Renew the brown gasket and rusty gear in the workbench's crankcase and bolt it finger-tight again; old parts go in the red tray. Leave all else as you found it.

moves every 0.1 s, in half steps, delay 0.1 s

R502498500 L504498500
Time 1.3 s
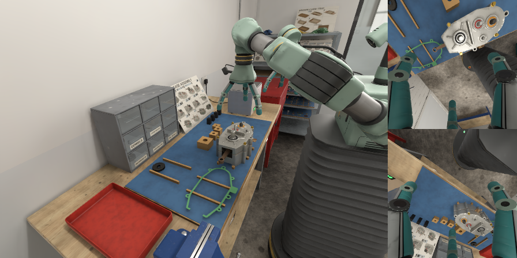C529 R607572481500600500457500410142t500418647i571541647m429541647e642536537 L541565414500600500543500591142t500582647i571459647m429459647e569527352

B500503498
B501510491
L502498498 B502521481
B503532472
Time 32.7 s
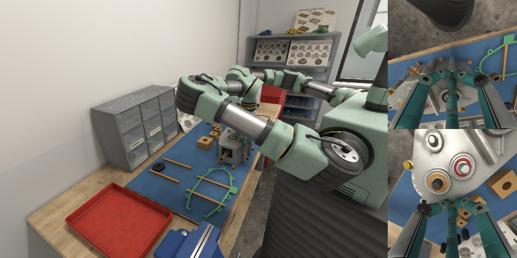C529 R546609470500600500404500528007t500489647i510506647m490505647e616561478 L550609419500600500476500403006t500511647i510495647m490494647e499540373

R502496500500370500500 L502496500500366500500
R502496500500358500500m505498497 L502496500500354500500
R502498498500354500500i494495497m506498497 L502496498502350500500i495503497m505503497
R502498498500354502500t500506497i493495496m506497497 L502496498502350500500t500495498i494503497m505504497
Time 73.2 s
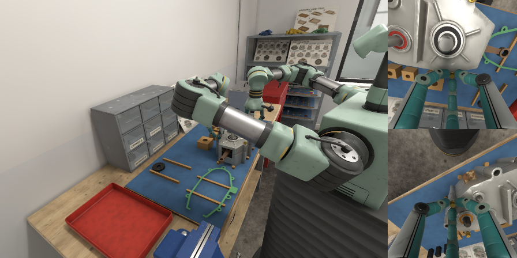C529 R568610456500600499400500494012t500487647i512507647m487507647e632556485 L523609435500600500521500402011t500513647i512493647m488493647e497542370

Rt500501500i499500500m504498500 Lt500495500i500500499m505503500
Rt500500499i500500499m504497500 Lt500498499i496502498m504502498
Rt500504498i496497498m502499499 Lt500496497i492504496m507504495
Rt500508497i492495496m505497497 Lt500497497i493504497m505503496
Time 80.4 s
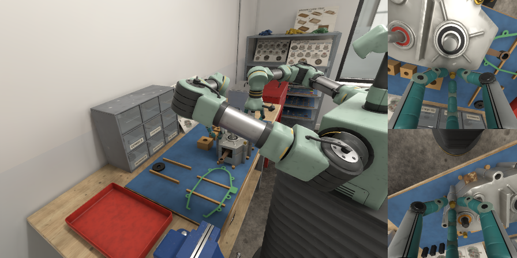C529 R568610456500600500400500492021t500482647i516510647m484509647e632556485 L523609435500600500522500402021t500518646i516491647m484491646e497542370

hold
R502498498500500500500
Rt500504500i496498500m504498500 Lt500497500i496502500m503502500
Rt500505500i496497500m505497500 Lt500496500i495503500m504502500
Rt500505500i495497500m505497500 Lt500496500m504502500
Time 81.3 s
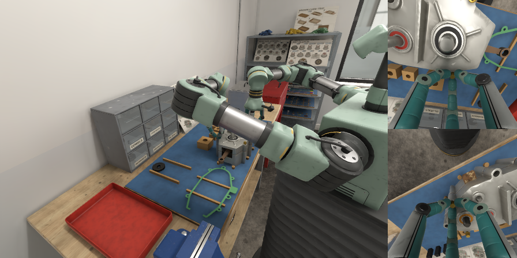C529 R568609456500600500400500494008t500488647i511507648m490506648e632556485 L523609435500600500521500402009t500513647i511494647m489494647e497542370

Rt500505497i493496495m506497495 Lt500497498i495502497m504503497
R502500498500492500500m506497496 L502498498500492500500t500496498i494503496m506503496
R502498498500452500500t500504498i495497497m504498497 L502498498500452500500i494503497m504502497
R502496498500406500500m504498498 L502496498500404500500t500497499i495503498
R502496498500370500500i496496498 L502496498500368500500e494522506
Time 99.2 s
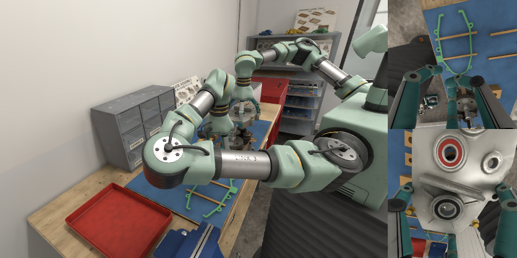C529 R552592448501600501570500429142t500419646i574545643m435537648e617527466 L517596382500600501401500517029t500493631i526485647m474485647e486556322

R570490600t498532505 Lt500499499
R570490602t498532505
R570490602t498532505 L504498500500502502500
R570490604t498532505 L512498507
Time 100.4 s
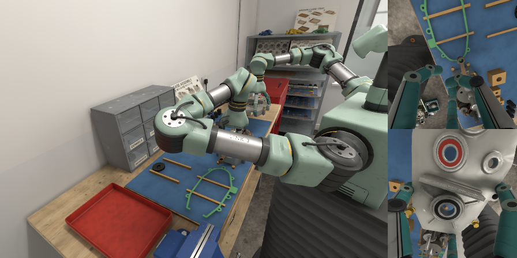C529 R581602493501600501571500429142t500419646i574545643m435537648e650535482 L531598399489599505405488527028t500494631i526485647m474485647e487553347

R515586519t498531505 L572512574505514514500t500499499
R515588519t498531505 L572510576505514514500
R513586519t498531505 L572512576507514514500t500499499
R511576515t498531505 L572510574507514514500t500499499
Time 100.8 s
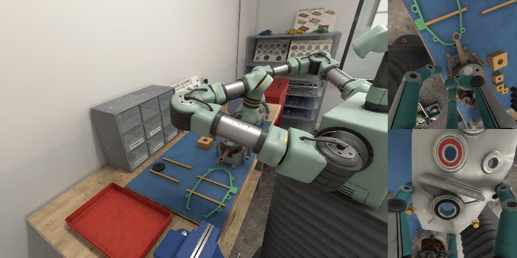C529 R583619497501600501571500429142t500419646i574545643m435537648e652545486 L543601413480598508409479534029t500493630i526485647m474485647e494550370

R509560511t498531505 L572512574507514514500t500499499
R506538504t498531505 L570510574507514514500t500499499
R504520500t498531505 L570512574507514514500
R500512498t498531505 L568510570507514514500t500500501
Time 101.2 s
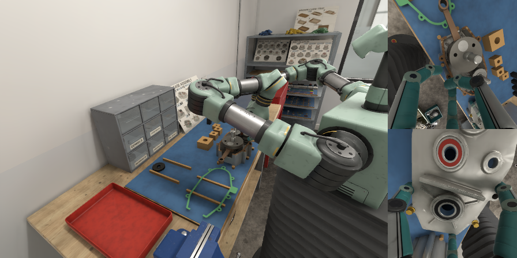C529 R585631500501600501571500429142t500419646i575545643m435537648e652553488 L555603427473595513414470541030t500492628i526485647m474485647e506547388

R500506496t498531505 L562510566505514512500
R498502496t498531505 L549508551505512510500
Rt498531505 L534506534504508506500
Rt498531505m553476498 L517502517504504504500t500501500
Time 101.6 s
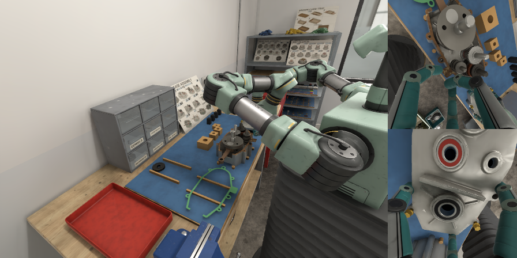C529 R585632500500600501571500429142t500419646i575545643m435537648e652554489 L566605438467593518420462546029t500492630i526485647m474485647e519545401

Rt498531505
Rt498531505i450473507m554475498
Rt498531505
Rt498530505
Rt498530505m553475498
Rt498530505 Lt500500499
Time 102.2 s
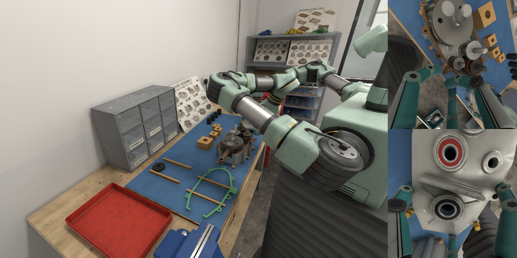C529 R585632500500600501570500429142t500419646i575545643m435538648e652554489 L567605440466592520421461547029t500493629i526485647m474485647e522545403

Rt498530505 L498498496t500499499
Rt498530505 L496498494
Rt498530505 Lt500499499
Rt498530505
Rt498530505
Rt498530505m554475497 Lt500500501
Rt498530505
R500506496502498498500t498518504i470484508m533485503 L498502496
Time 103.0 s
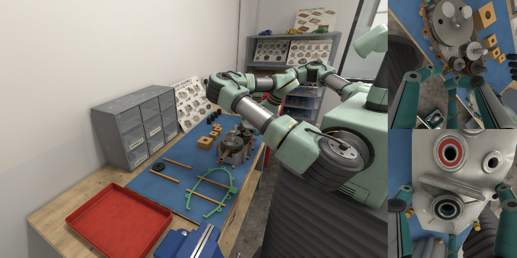C529 R585632500500600501570500429142t500419646i575545643m436538648e652554489 L567606440466592520421461547030t500492628i526485647m474485647e522545403

Rt500503501i495497503m506497502 L496514498t500500501
Rt500499500i501500499m499501500 L496532498502500502500
Rt500498500i502500499m498501500 L494554502502498504500t500501500
R500504496t500497500i502500498m498502500 L494564502504498504500t500501501
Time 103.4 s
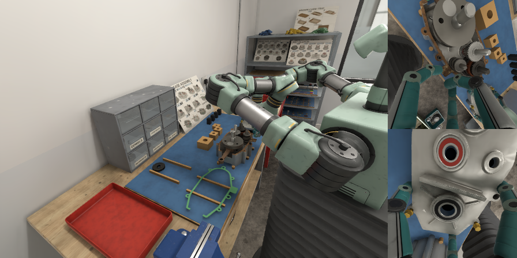C529 R585633500500600501571500429142t500417645i578547641m434538647e652555489 L566609440465592520421460546030t500492630i526485647m474485647e521547403

Rt500493497i504502497m493504497 L494558502
R500498496t500484489i514507490m484509490 L496544502t500501500
Ri518509487m484509489 L496532500
Rt500491493i512505492m488507491 L496524500
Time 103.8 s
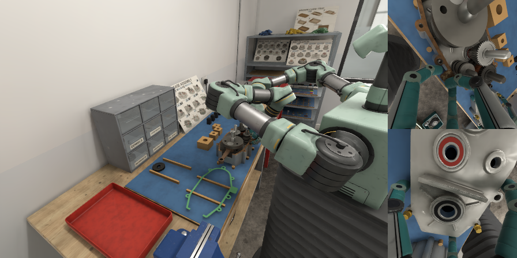C529 R585634500501600501571500430142t500406639i587551635m423544642e652555489 L565619441464591521421458545029t500493630i526485647m474485647e521553405

Ri501500499 Lt500499499
Ri494496504
Rt500501501i492496505 Li500500499
Ri494496504 Lt500501500i501500499
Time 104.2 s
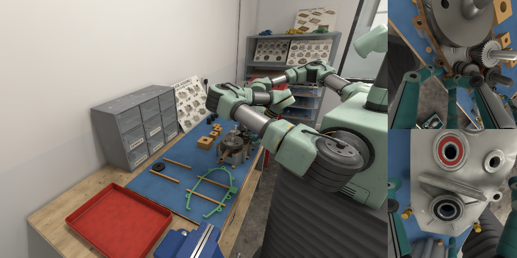C529 R585633500501600502571500430142t500400635i589552633m415549636e652555489 L565621441464591521421458545030t500492628i526485647m474485647e521555406

Lt500502501
Lt500502501
Li501501501
R498496496 Li500502501
R496496496 Lt500502503i500503501
Lt500501502
R496498496 Lt500500502
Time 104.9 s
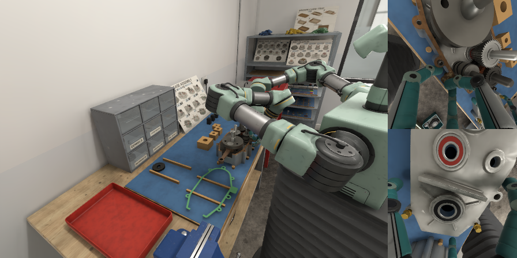C529 R585633500501600501571500430142t500401636i586549635m415549636e651555489 L565621441464591521421458545029t500492628i526485647m474485647e521556406

Lt500501500i501501500
Lt500502501i502500500
Li500500499m501501500
Lt500502501i498501501
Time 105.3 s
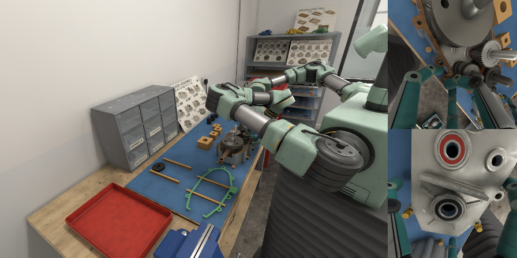C529 R584634500501600501571500430142t500401636i586549635m415549636e651555489 L565621441464591521421458545029t500491628i525486647m474485647e521555406

Li498501501
Lm501501501
Lt500502501m502501501
Lt500502501
hold
Lt500502501m502501501
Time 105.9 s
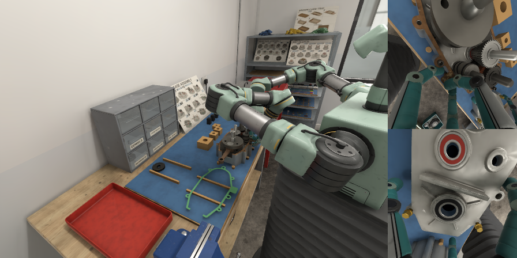C529 R584634500501600501571500430142t500401636i586549635m415549636e651555489 L565621441464591521421458545026t500492627i523487648m476487648e521556406

hold
Lt500501501
Lm502501500
Lt500501503m503501500
Lt500500502
Lt500499501m503502499
Lt500500501
Lt500501500
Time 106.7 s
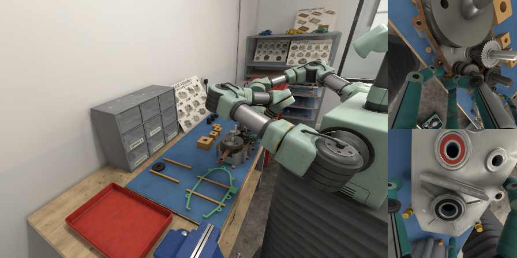C529 R584633500501600501571500430142t500401636i586549635m415549636e651555489 L565621441464591521421458545023t500491628i523487648m481488648e521555406

Lm502501500
hold
hold
Lm502501499
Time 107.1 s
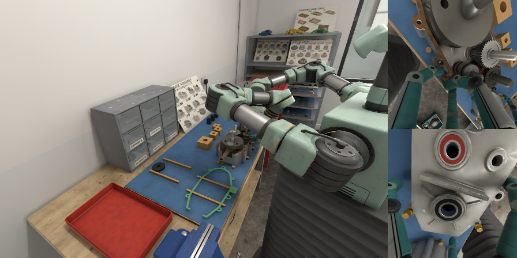C529 R584634500501600501571500430142t500401636i586549635m415549636e651555489 L565621441464591521421458545022t500490627i523487648m483490648e521556406

Lm502501499
hold
hold
Lm501501500
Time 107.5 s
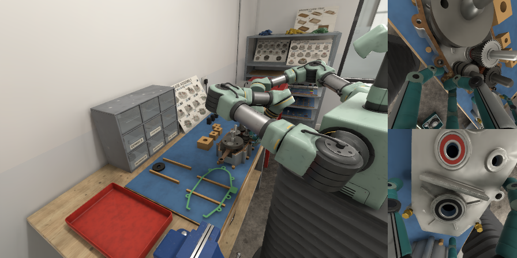C529 R584634500501600501571500430142t500401636i586549635m415549636e651555489 L565621441464591521421458545021t500491627i523487648m484491647e521556406

hold
Lm501501500
Lm502501500
L500498496m502501499
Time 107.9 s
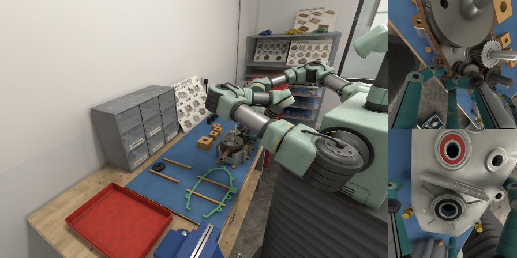C529 R584634500501600501571500430142t500401636i586549635m415549636e651555489 L565621441464591521421458545020t500491627i523487648m484491647e521556406

Lt500502502m503501499
hold
hold
hold
